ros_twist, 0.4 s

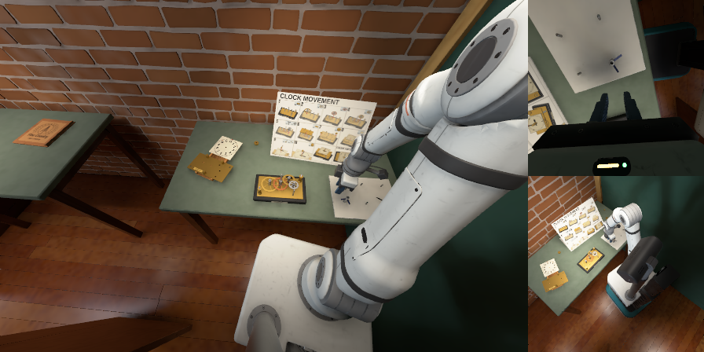R 406 -23 106, 0 1 -100, -100 6 0, 28. Base. Camera -8 169 708, 53 15 -83, 27 -96 0

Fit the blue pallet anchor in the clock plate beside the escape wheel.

twist: {linear: {x: 0.002, y: -0.105, z: -0.029}, angular: {x: 0.00, y: 0.00, z: 0.92}}
gripper: {position: 0.028}
cmd_vel: {linear: {x: 0.000, y: 0.000}, angular: {z: 0.000}}
